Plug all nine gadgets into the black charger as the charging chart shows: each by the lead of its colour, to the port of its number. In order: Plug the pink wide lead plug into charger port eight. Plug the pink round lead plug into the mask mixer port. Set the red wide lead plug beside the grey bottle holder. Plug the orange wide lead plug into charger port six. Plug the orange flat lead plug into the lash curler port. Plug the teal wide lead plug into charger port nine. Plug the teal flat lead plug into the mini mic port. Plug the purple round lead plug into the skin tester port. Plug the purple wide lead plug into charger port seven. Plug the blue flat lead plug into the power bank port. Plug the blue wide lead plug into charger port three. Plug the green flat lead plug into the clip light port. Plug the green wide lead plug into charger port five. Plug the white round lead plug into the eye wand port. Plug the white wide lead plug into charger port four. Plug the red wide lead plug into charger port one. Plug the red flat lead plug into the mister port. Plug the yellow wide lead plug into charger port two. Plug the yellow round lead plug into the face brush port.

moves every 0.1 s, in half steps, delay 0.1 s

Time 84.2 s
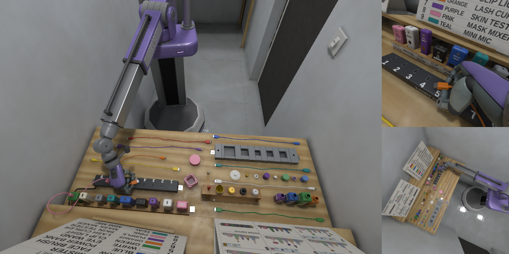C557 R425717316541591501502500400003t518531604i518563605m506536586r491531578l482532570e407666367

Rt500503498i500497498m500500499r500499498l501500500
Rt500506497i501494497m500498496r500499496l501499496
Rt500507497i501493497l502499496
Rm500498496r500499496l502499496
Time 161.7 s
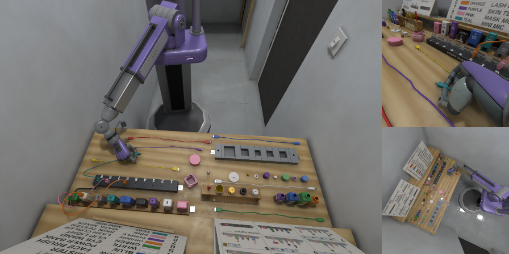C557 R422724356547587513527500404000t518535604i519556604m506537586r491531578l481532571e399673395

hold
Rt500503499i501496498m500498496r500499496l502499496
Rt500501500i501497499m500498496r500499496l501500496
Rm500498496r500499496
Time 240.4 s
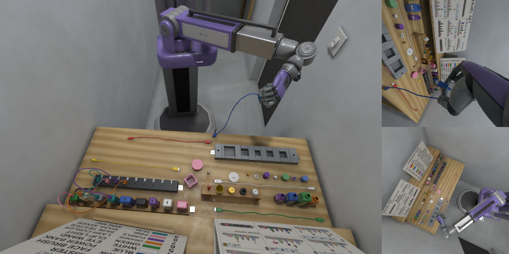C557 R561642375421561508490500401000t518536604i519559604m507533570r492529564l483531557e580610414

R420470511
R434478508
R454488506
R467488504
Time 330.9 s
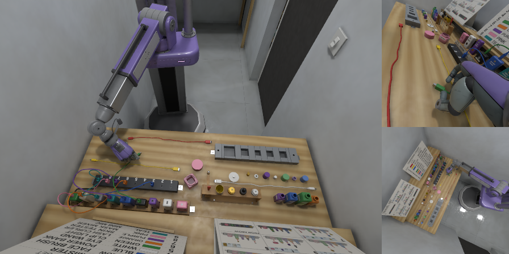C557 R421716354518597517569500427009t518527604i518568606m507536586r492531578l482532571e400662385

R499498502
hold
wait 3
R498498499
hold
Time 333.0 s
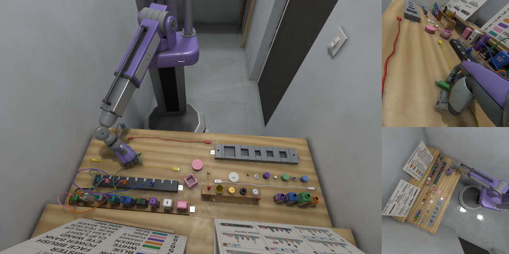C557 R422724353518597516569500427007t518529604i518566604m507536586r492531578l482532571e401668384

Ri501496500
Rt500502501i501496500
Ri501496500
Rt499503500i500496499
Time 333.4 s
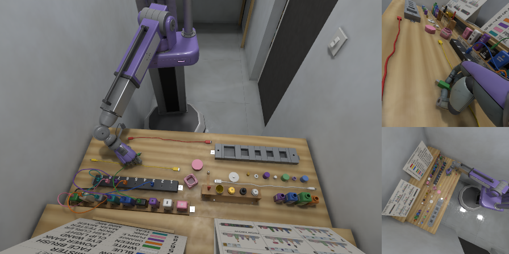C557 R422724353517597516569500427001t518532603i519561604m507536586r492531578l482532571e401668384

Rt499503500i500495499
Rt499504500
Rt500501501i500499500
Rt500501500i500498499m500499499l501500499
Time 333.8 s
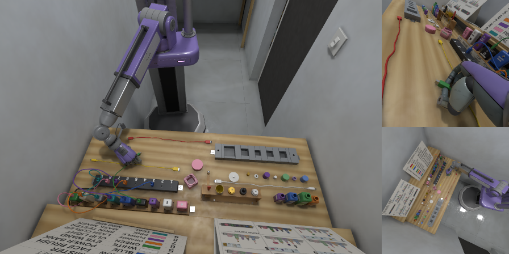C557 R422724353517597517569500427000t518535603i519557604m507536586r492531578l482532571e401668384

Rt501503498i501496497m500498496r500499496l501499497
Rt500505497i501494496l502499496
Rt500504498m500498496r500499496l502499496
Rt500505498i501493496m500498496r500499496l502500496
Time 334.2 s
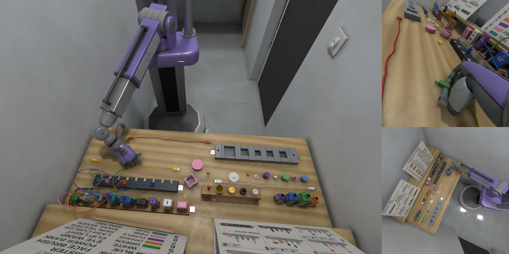C557 R422725353517597517569500427000t518536603i519557603m507535583r492531575l482531568e401668384

Rm500498496r500499496l501499496
Rm500499496r500499496l501499496
Rm500499496r500499496l501499496
Rm500499496r500499496l501500497
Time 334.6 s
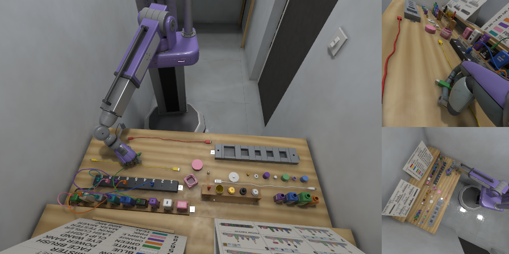C557 R422724353517597517569500427000t518537603i519557603m507533579r492530572l483531563e401668384

R499496502504496506500m500499496r500499496l500500497
R499490502509490516500m500499496r500499496
R498484506515486526500i501494497m500500496r500500496l500501498
R497482508517482531500t500502498i501496498
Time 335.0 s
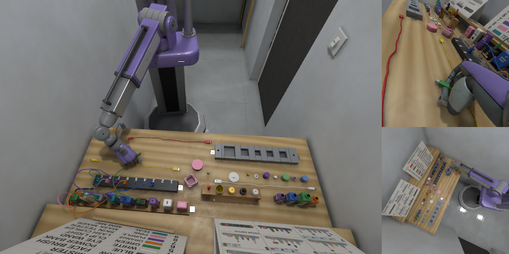C557 R422724353512597520571506430000t518537604i519557603m507532574r492528567l483530559e403666382

R497484509520480534500m500501500l501501501
R496490511520480536500r499501499
R494496511520480536500t500503498i501494497
R494500513520482534500m500500499r499501498l500500501
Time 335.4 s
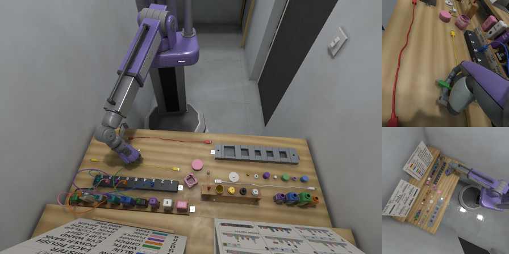C557 R420721356484593533575533443000t518537604i519557604m507533572r492529566l483531558e412659376

R494506513519482532500t500504497i501493496m500500498r500500497l501500500
R494508513516484528500t500505497l500500499
R494508511510490520500
R497504508507494511500t500504498i501495497
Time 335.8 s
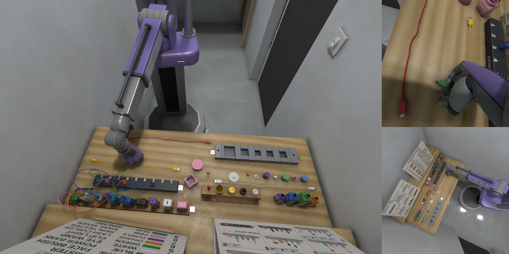C557 R418722359459581541571557458000t518537604i519557604m507533571r492529565l483531557e422659371

Rt500501499i500498499r499500500
Rt500499500i500501500r500500501
hold
Rt500499500i500501500
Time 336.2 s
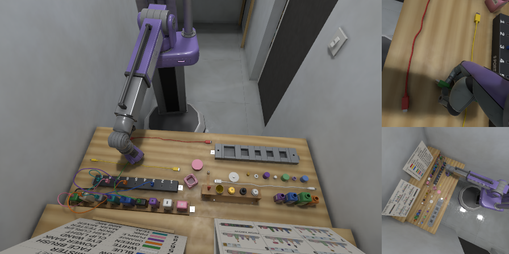C557 R417722359454578542569561461000t518537604i519558604m507533571r492529564l483531557e424659370

Rt500499500i500501500
Rt500496500i499503501
Rt500492501i499509501m500500505r500500503l500500502
Rt499489500i498514501m500501505r499501507l500500508
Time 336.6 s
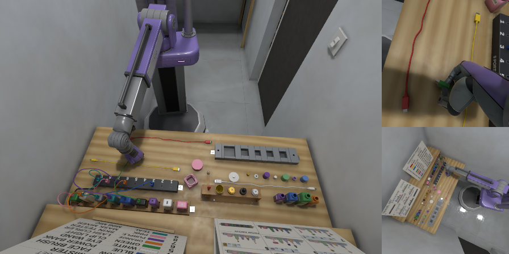C557 R417722359454579542569561461000t518535604i519559604m507533571r492529565l483531557e424659370

Rt500493501i498515501m499502511r499501506l500500506
Rt499498499i498513501m499502507l500501509
Ri498512502m500502506r500501503l500501505
Rt500501499i498512502m500501503r500501503l500501504
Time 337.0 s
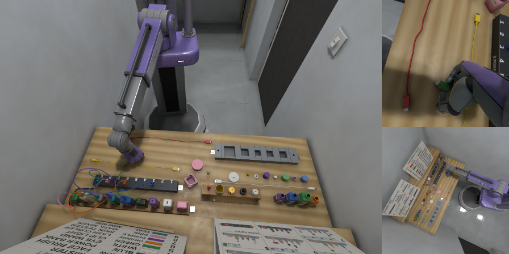C557 R417721360454579541569561461009t518525605i518566603m506534580r492530572l482531564e424659370

R503504499i498512503m500501503r500501503
R505504497i498512504m500501503r500501503l500501502
R508504496m500501503l500501502
R510502495l500501502
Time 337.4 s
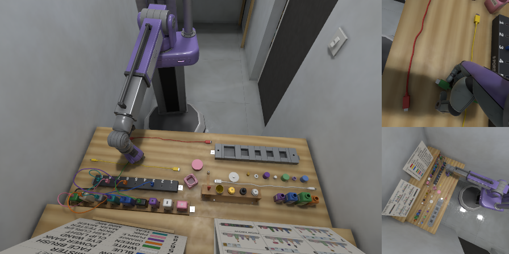C557 R417721359454579541570561461010t517526604i518568603m506535584r492531576l482532567e424659370

R510500495i498511504m500501502l500500503
R509498497500500500500i498511504l500500501
R505490497496502492500i498510504l500500501
R500480500491504482500i498508504l500500501
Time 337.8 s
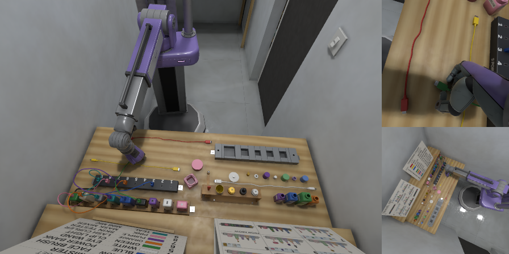C557 R419720358454579542569561462012t517526604i517571604m507536586r492532578l482532570e425658369

R492476504484508465500
R489480509478512451500i501495499
R486490510475514441500i502491497
R487500508473514441500
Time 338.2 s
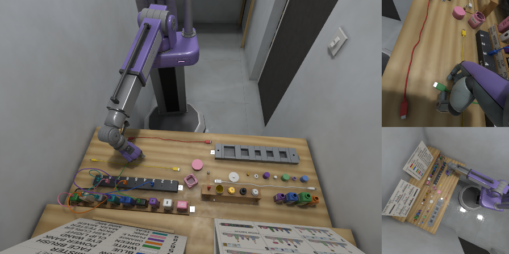C557 R419717359476591535579539452016t518526604i516578608m507537587r492532578l482532570e414655375

R488506504478510453500i501495498
R492508504485508468500
R497504503493504483500
hold
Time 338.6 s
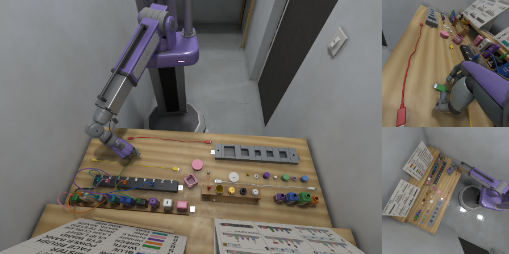C557 R418718359511597521582502443012t517526604i518570605m507537587r492532578l482532570e398662383

hold
hold
R504512495500496500500
R508522490500490500500
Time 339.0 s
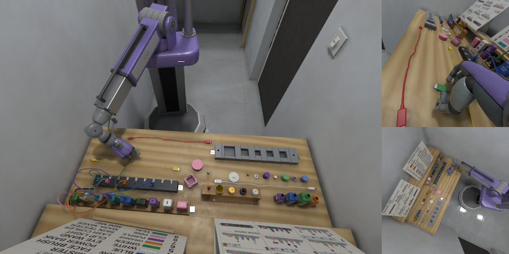C557 R418718359514597520582500443011t517526604i518569605m507537587r492532578l482532570e397663384

R505524491
R501522498
R499518502
R499512502
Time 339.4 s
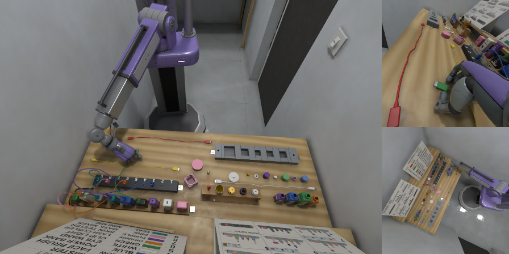C557 R419723358513597521584500446011t517526604i518569605m507537587r492532578l482532570e397668381

hold
hold
Rt500503501i500496501
hold
hold
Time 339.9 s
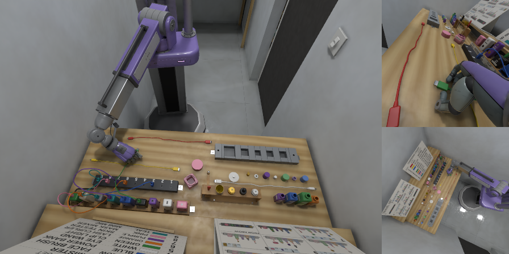C557 R419724358513597520584500446010t518527604i518568604m507537587r492532578l482532570e397669381

Rt500503500i500496500
Rt500503500i501496500
Rt500503500i501496500
Rt500503501i501496500
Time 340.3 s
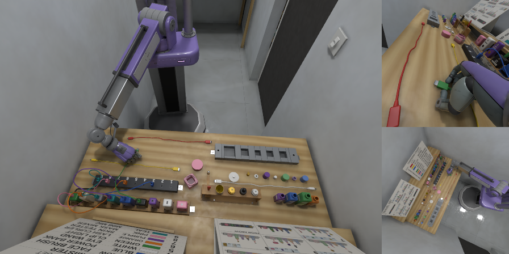C557 R419724358513597520584500446004t518530603i519563604m507537587r492532578l482532570e397669381

Rt499503501i500496500
Rt499500500i499500500
Rt500501499i500498499m500499499r500499499l501500499
Rt500504498i501496497m500498496r500499496l501499497
Rt500505498i501494497l502499496
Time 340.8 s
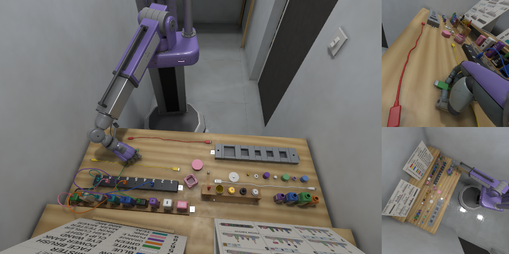C557 R419724358513597521584500446002t518531603i519560604m507536586r492531578l482532570e397669381

Rm500498496r500499496l502499496
Rt500505498i501493497m500498496r500499496l502500496
Rm500498496r500499496l501500496
Rm500499496r500499496l501499496
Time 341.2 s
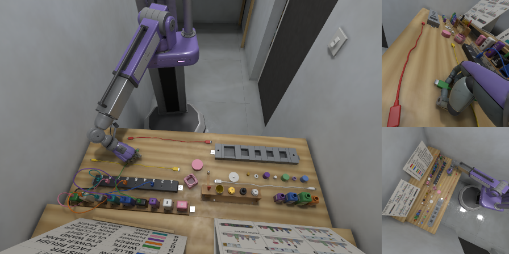C557 R419724358513597521584500446000t518533603i519560604m507534582r492530574l483531565e397669381

R502500501t500506497i502492496m500499496r500499496l501499496
R503488499t500508496i502489494m500499496r500499496l501500496
R501470496499500502500m500499496r500499496
R502444494496506507500t499505497i501492496m500499496r500499496
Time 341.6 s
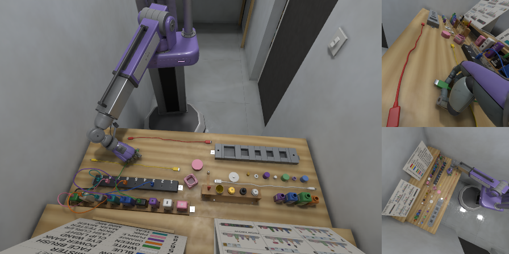C557 R419724358513597521584500446000t519534604i519560604m507533577r492529569l484530560e397668381

R505424491492514516500t499503498i501495498m500499496r500500496l500500498
R510410489486522529500m500500497
R514402484483530539500m500500497
R518404478481536544500t499504497i501493497m500501498r499500497l500501500
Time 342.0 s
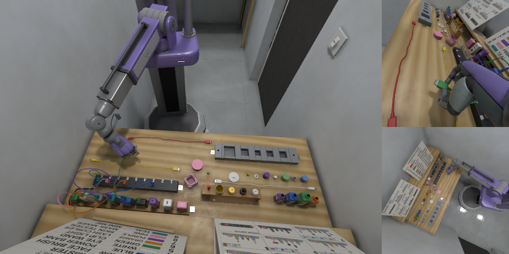C557 R420706355499599513576509436000t518534604i519561605m507532572r492529565l483530557e404652385

R517416474479538546500t500505496i502492496
R518426470479536546500t500506496i502491495
R520432466479536546500t501507495i502490494
R524440460478536547500t500508495i501489494
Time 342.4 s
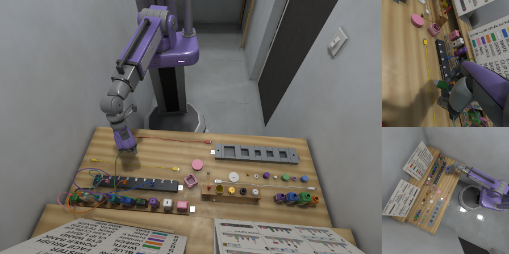C557 R423689348469595503551519416000t518534604i519561605m507532570r492529564l483531556e424634392

R526446454480536548500
R527456444480536548500i502489494
R526470435478536547500
R525494426478536547500
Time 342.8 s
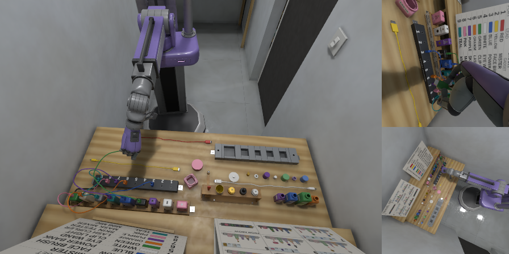C557 R427678338439579502519518404000t518534604i519560604m507532570r492529564l483531556e447629389

R521518423480534548500
R512546426480534546500
R500570437482532542500
R485592455484524535500
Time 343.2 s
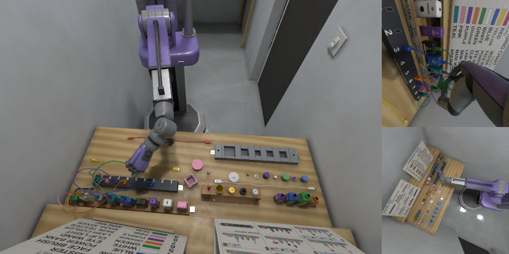C557 R430683322418556511489504401000t518534604i519560604m507532570r492529564l483531556e467643372

R476602471489518526500
R472592484493510515500
R473574493
R478548501
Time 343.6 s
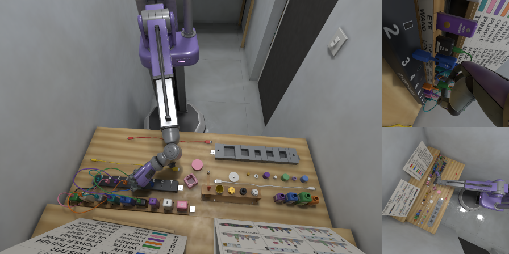C557 R425702317412544517478495403000t518534604i519560604m507532570r492529564l483531556e471668360

R486530504t500507495i502491495
R493512502t500504496i501494497m500500499
Rt500503497i501495498
hold
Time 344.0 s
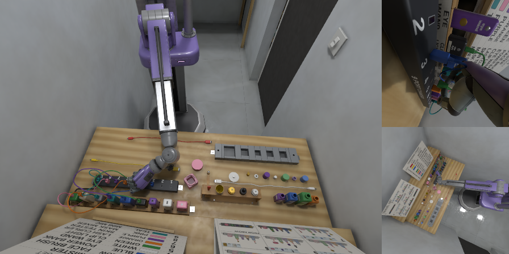C557 R423708316412544517478495403000t518534604i519561605m507533570r492529564l483531556e468675359

hold
R499502502504494499500i501494497m500500501
R499506504506488500500
R499506504504492499500
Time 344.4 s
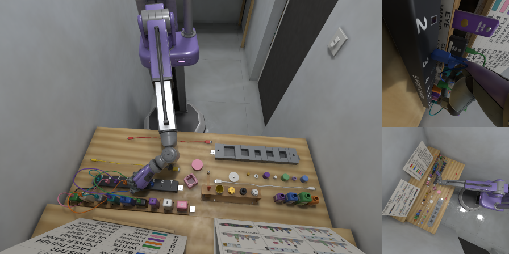C557 R423708316412544515481497402000t518534604i518561605m507532570r492529564l483531556e468675360

R499506502
R500506500
R499508502
hold
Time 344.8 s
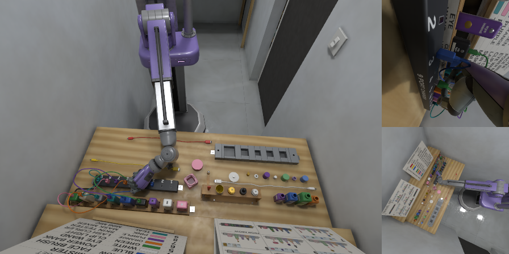C557 R422710317411544514483498401000t518534604i518561605m507532570r492529564l483531556e467676361

Rt500504497i502492496
Rt500505496i502491495
Rt500506496i502490494
Rt501509494i502487492r500501499l501500502
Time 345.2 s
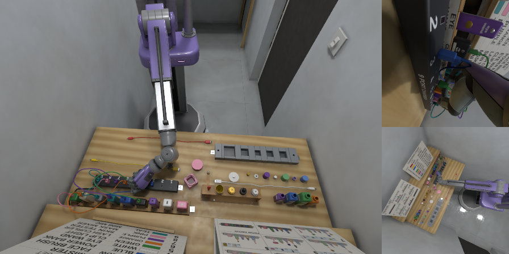C557 R422710317411544514483498401000t517534604i519561605m507532570r492529564l483531556e467676361

R504502501500498500500t502516490i504481487m500500501r500501500
R508502501498496499500t502520486i505478484r500501499
R510502501498494499500t503521486l501500501
R510502501t503522485i505478484m500500499r500500498
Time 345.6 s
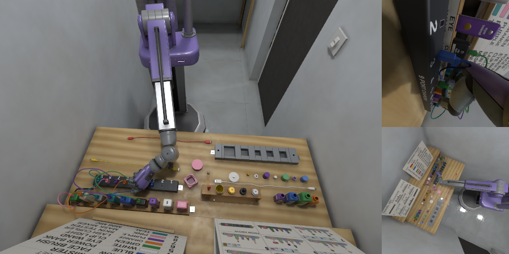C557 R423710316412545512485497401000t517534604i519560604m507532571r492529565l483531557e467676361

R508502501500498500500
R504502501t504522484
hold
hold
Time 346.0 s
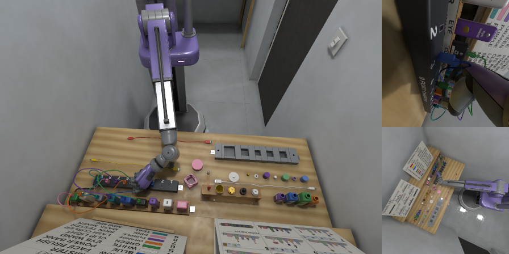C557 R424710316412546511486497401000t516535604i519560604m507532570r492529564l483531557e468676362

hold
hold
R502506501500502500500
R502508501499504502500
R501510503497504501500
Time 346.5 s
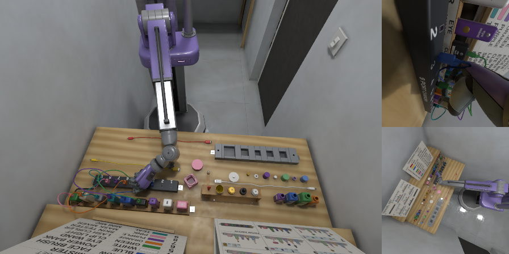C557 R424710316412546512485497401000t517535605i519560604m507532570r492529564l483531557e468676362

R501510503497504501500
hold
R500510500
hold
